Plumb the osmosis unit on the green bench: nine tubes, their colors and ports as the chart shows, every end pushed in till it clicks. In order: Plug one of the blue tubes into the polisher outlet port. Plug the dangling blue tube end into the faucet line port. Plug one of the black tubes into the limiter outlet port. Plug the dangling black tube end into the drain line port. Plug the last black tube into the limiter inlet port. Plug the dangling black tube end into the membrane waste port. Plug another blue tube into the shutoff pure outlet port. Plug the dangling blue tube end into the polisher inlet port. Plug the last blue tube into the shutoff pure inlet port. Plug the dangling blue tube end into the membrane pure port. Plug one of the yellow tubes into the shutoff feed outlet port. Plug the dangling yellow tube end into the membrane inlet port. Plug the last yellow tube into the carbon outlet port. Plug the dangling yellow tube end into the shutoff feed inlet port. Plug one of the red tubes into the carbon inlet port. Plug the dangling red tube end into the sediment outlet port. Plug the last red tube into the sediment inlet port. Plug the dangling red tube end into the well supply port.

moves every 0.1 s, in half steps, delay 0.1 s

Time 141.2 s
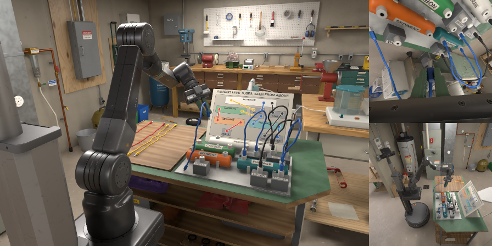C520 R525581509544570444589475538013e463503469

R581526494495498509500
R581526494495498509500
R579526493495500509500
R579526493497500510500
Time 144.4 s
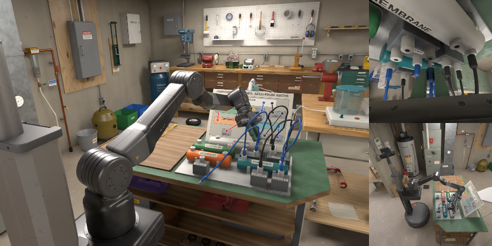C520 R581613508527571434592502540013e502544486

R498508499
hold
hold
hold
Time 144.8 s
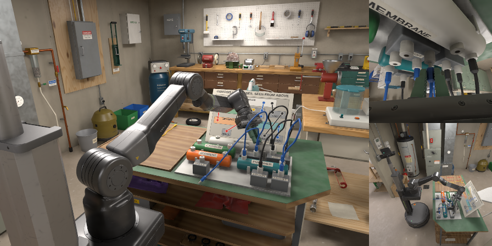C520 R581615508527570434592502540013e502545486

R496506498
R496510498
R496514498
R498514499500500500500
R498516499
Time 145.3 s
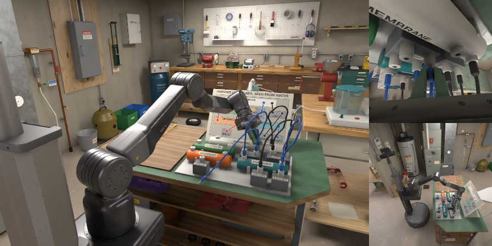C520 R581616508527570434592501540013e502545487

R498518499
R499518497
hold
hold
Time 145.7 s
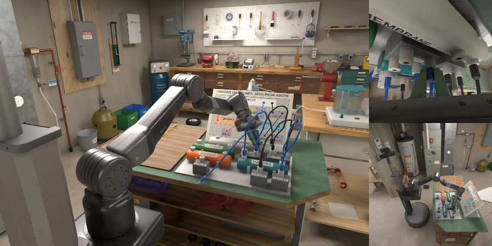C520 R581618508528569433592501539013e503547487

hold
R496504498
R496500498502500501514
hold
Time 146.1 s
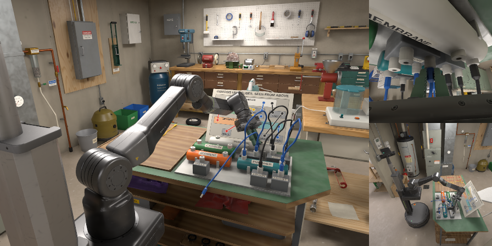C520 R581618508528569433592501539013e503547487

hold
R499498497502500501500
hold
hold
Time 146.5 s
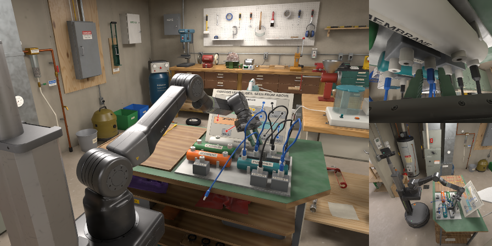C520 R581618508528570434592501540027e503546487

hold
R495492504502500501500
R491482511506500501500
R487468520511500504500
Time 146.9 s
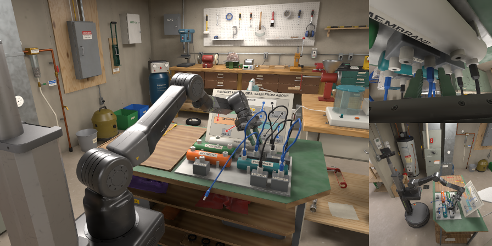C520 R580617509527571435592501539027e502546487

R485454528517498507500
R486434526518496505500
R488414521517496502500
R491398511513494501500
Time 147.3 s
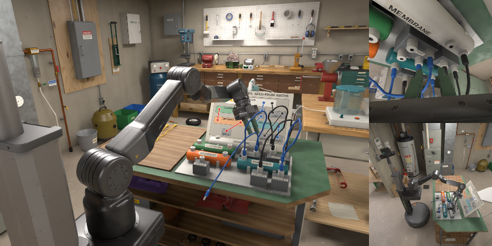C520 R578605515525579444591500541027e500539485

R495386504508490498500
R498378499507490495500
R497376496507490495500
R497378494505488496500
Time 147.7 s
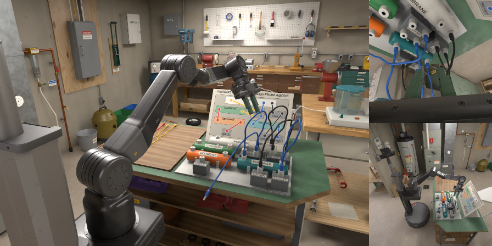C520 R577583516530582451588495547027e495528480

R494386490504486497500
R487408477501478507500
R480432462497470519500
R471462445493460533500
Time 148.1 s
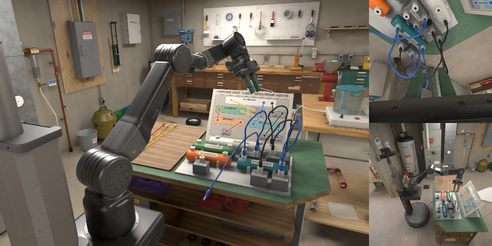C520 R576557512535584459580496560027e491519474

R462486433490452543500
R457496428490448547500
R456498426494446549500
R456500426496444548500
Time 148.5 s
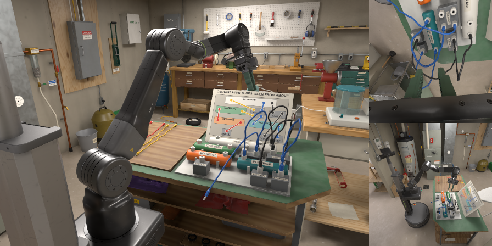C520 R568554498520591464549523584027e486507461

R456502426499442547500
R457508428503442545500
R460520432505444541500
R463544439507448536500
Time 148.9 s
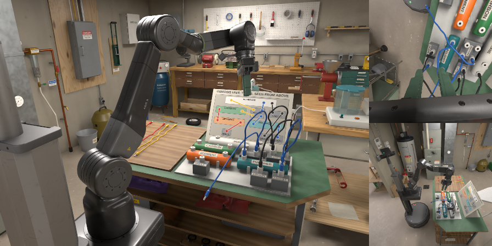C520 R559556482502595469498531595027e482498448

R467566443510452531500
R470586447512454525500
R471600450513456521500
R471608452513458521500
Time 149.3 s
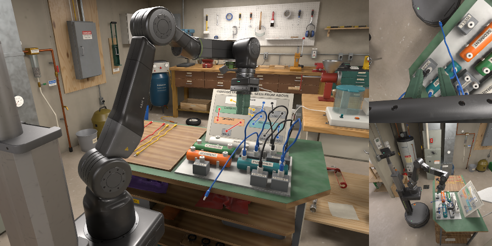C520 R552573469491597476458518589027e479494440

R473608453514458519500
R473606453517456519500
R471604452518458517500
R474596456516462513500
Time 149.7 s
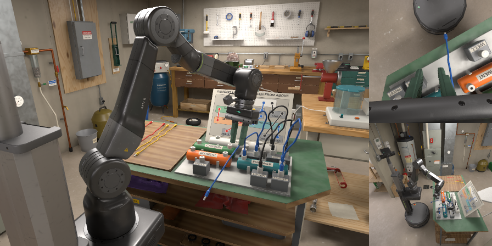C520 R547594460484597483432502574027e482494437

R479582463514466512500
R484558475511476509500
R488536484507486504500
R493514492502492501500
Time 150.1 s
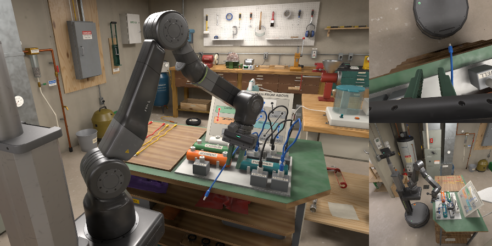C520 R542614452478597489416487553027e488496437

hold
R498498499500500500500
hold
R496500500
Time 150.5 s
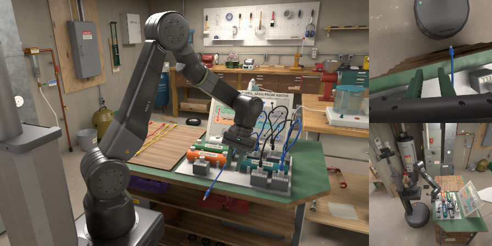C520 R542615451477597489415486551027e489497437

R487506502503502499500
R477516504506504497500
R462532507510508494500
R450544509511512492500
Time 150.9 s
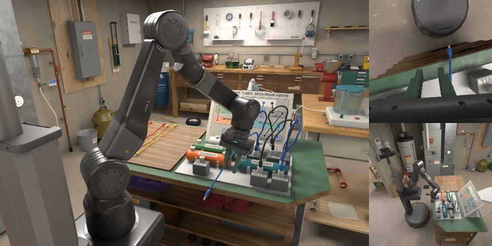C520 R539618452479597493416486552027e488496436

R441550511513512493500
R439552512515512494500
R444552510515512494500
R455548507512510495500
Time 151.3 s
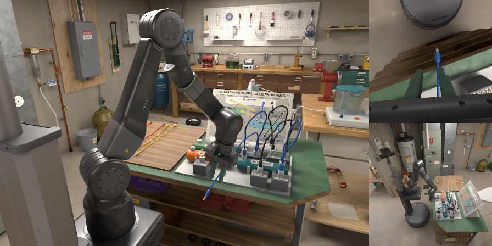C520 R526630455483598504421484559027e485495437

R471544507
R484540505503502499500
R489538503
R492532502
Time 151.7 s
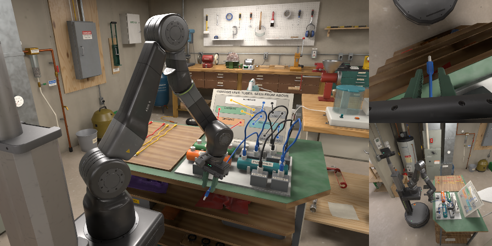C520 R521639456485598509423483561027e488498441

R495524502
R496514500
R496506500
hold
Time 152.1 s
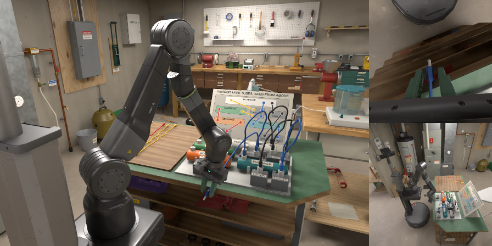C520 R520644456485598509423483561027e492501444

hold
hold
hold
R500500500
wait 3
R498498499500500500473
hold
hold
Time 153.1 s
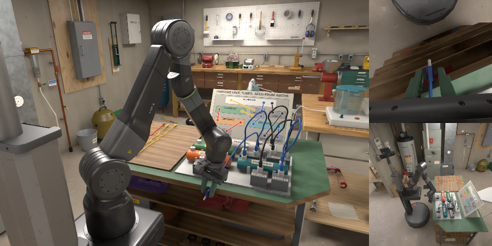C520 R520645456485598509423483561027e492501444

hold
hold
hold
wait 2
R498492499
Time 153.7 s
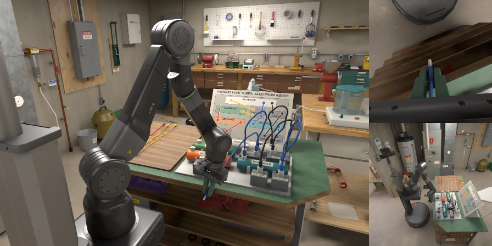C520 R520645456485598509423483561012e492501444

R498480499
R498464499
R500450500
R504434502
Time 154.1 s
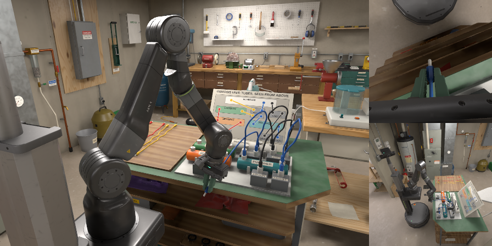C520 R520639456485598509423483561012e489499442

R507424504499504497500
R517416514497510494500
R527410526493516492500
R536406538491520488500
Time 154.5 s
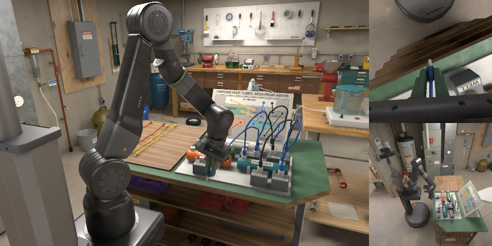C520 R524622459489599508426486565012e478492434

R542400544492524486500
R546398546492526486500
R548398545493528484500
R548396545494528483500
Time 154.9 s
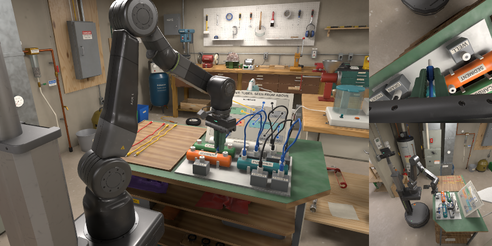C520 R534599468500600502438498579012e468488431

R547396547494526483500
R547398547496526482500
R547398547496526482500
R549400548496526482500
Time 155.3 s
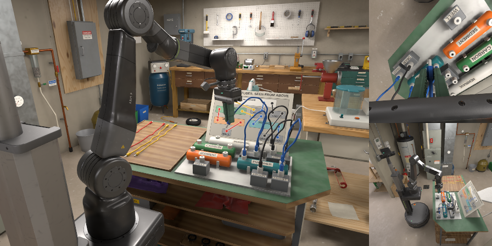C520 R545576479513599496457509590012e465487431

R552408551497528480500
R558424557497532476500
R567444564500536470500
R578468575502540467500
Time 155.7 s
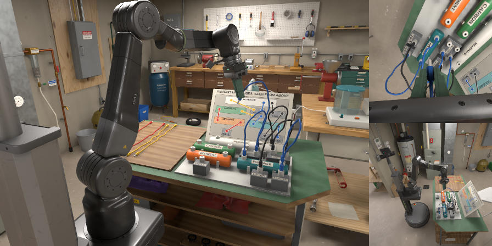C520 R557557491528595489481516597012e469490438

R584486583504542463500
R588496585506542460500
R586502584509540459500
R574518573510534462500
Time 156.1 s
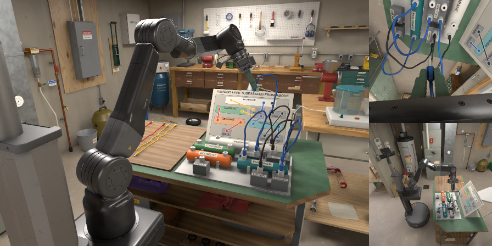C520 R573554506545587481513515598012e479500455

R559538558508528468500
R541566538507518479500
R522592521505508487500
R508610507
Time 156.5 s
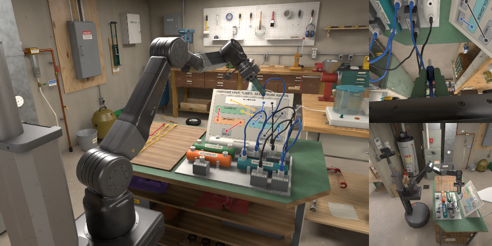C520 R587562519559577474537503593012e488513469

R500618500
R498620499
R498614499
R498600499
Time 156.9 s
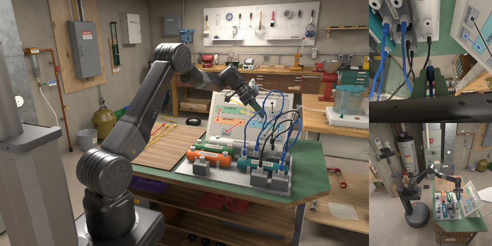C520 R588591521561575474538501593012e491518473

R496582498
R496562498
R498542499
R498526499
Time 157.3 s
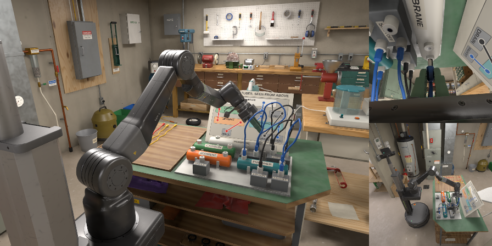C520 R588608521561575474538501593012e494524477

R496514498
R496504498
R498500499
hold
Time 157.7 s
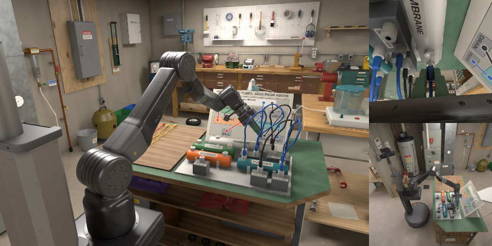C520 R588611521561575475537501593012e495526477

hold
R496502498501502498500
R497508496
R499512497501502498500
R499512497
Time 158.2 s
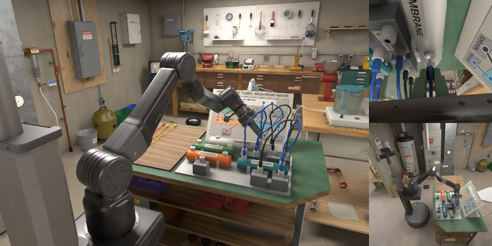C520 R588612520561575474538500592012e495526478

R498510499
R498506499
R498504499
hold
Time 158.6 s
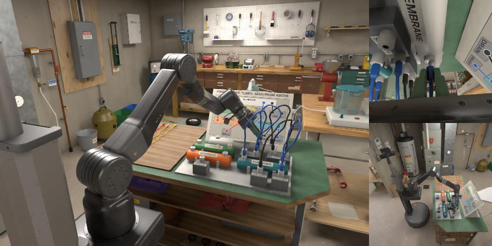C520 R588615520561575474539500592012e495527478

hold
R498506499
R498510499
R498514499
R499514497
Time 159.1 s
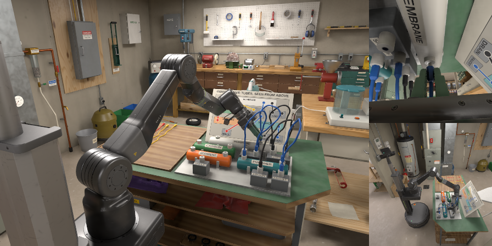C520 R588616520561575474539500592012e496528479

R499516497500500500500
R499520497
hold
hold
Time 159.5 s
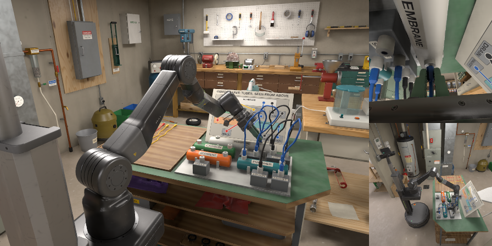C520 R588617520562574474539500592012e496529479

hold
hold
R499506497
R499502497502500501515
R499500497
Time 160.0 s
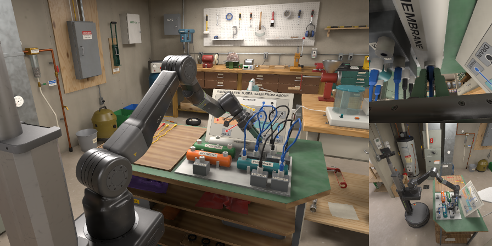C520 R588617520562574474539500592012e496529480

hold
hold
hold
hold
hold
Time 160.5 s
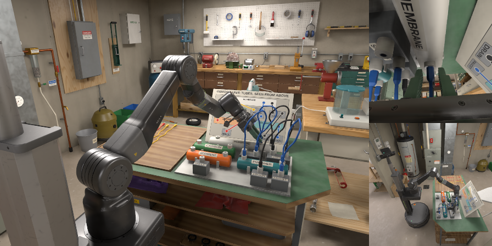C520 R588618520562574474539500592027e496529479

R492492502
R484484505
R473470508
R463460509496498503494
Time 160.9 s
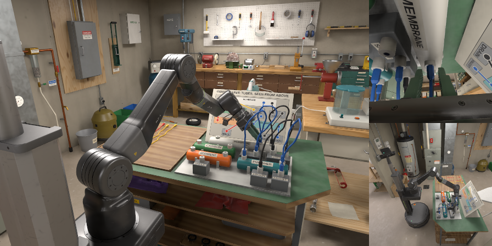C520 R586616521562574474539500592027e495528479

R445454513492494507500
R426452514488490514500
R405452511480486523500
R390456508472482530500
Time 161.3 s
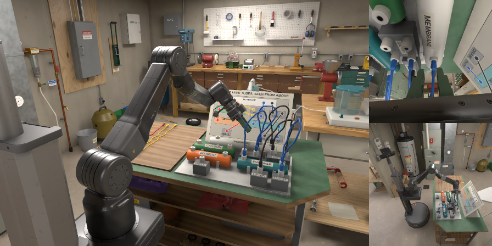C520 R573606524557577472533509594021e487521478

R382458510469478535500
R377460508470474538500
R374466508473474540500
R373474507474474543500
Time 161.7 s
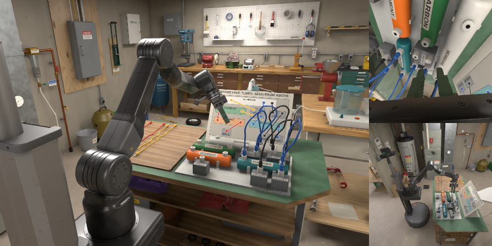C520 R546597526542583464509536593021e476514477

R370486508476470544500
R369492510478470545500
R367496509481470547500
R366500511483470548500
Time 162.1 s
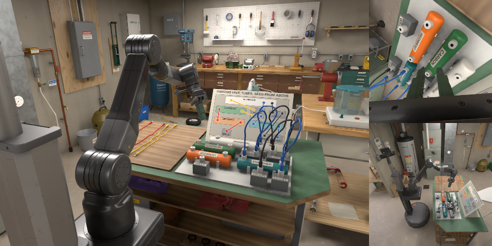C520 R522594529526586457480549585021e466511478

R367504509486470547500
R372510509487470548500
R377522508488472546500
R384538507487474545500
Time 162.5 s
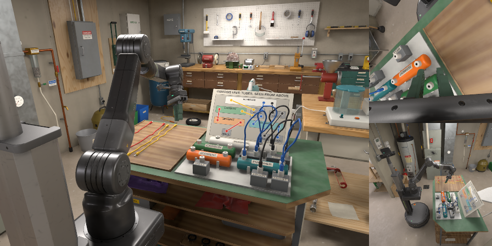C520 R489595531504586450440542568021e457511480

R391556506488476543500
R396570507488478542500
R399576506490480543500
R403576506491482541500
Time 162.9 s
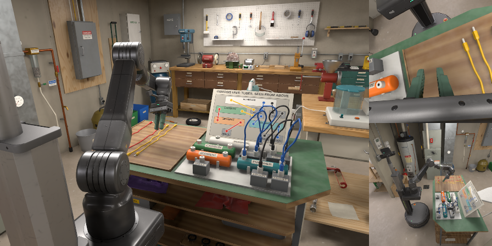C520 R465609533487580441418525552021e450517487

R411568504493484537500
R423558503493486533500
R445542504495490525500
R468528500498494515500
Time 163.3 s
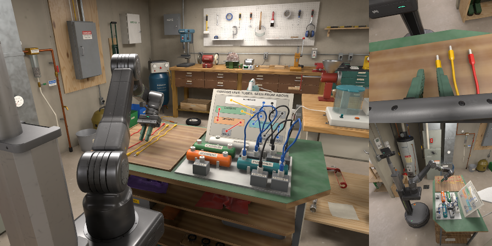C520 R448621534476572435409507541021e445528497

R485512498501498507500
hold
hold
hold
hold
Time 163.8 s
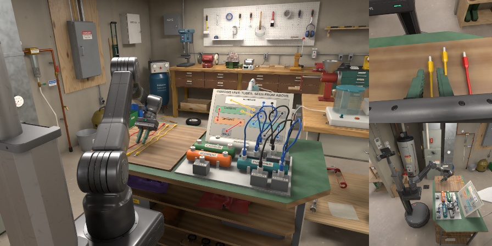C520 R444625535472569433408500539021e444531499

hold
R503498495
hold
hold
hold
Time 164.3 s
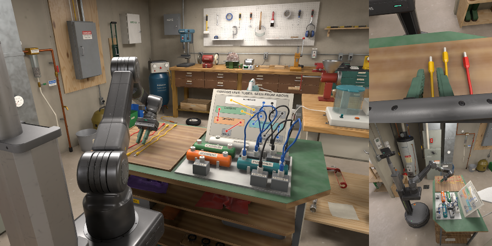C520 R444625534472569434408500539021e444531499

R498506495
R497512489
R494520481
R490526476500502500500
R490530476
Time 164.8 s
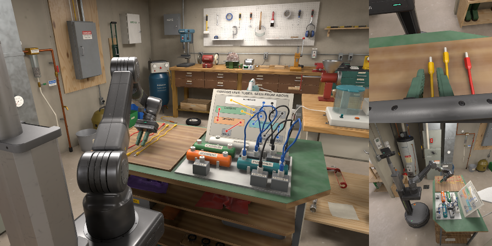C520 R443628532472569434408500539021e443531499

R492528477502502501500
R493522480
R494514485500502500500
R498508492
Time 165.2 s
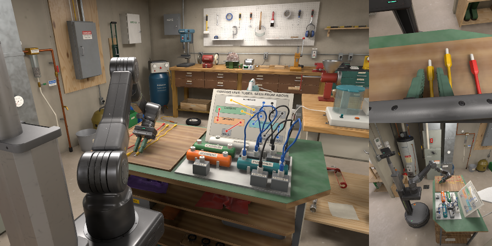C520 R441634528471569434408500540021e443531499

hold
hold
R501498498500500500479
hold
hold
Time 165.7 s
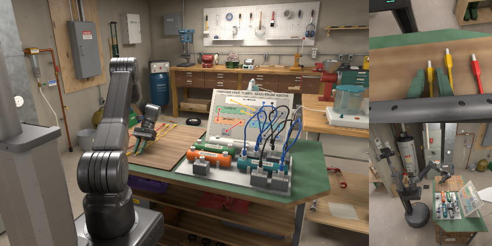C520 R441635527471569434409500541021e443531499

hold
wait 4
R499492497504500500500
R499482497508500498500
R502466496512500495500
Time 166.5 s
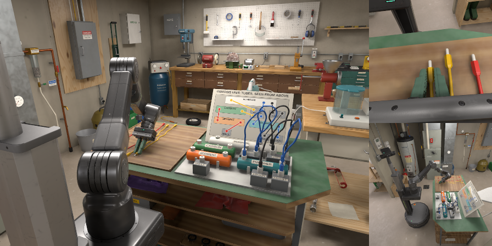C520 R441635527471570435409500541013e443530498

R504452497516504491500
R507436499520514481500
R512424500520522472500
R515414502519534462500
